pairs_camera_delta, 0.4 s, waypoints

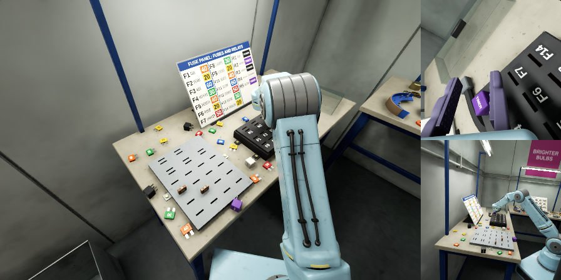R 350 -164 792, 80 -5 60, 27 92 -28, 37. Base. Head 9 46. Camera 551, 0 -70 -71

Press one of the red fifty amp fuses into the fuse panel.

position x=+59 y=+10 z=-28 rotation rx=+26.7 ry=+8.4 rz=+30.2 | base forward=+0 left=+0 turn_left=+0.0 | head pan=+0.0 tilt=-0.1
